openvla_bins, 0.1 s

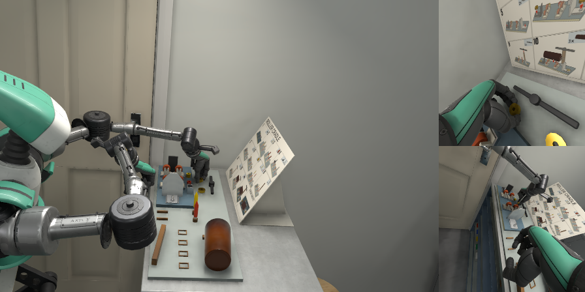R -261 146 1421, -10 93 35, 50 -26 83, 11, tips 18 28 106, 17 66 108, 6 43 74, -9 40 66, -21 39 59. L -76 127 1798, -11 93 36, -40 29 -87, 23, tips 15 -26 124, 24 -64 126, 6 -64 126, -10 -40 66, -21 -39 59. Base. Camera 1648, 10 -93 -35

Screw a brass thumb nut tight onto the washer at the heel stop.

128 128 128 128 128 128 30 128 128 128 128 128 128 128 128 128 128 128 128 128 128 128 128 128 128 128 128 128 16 129 124 127 127 130 128 128 129 128 128 128 127 128 128 128 128 128 128
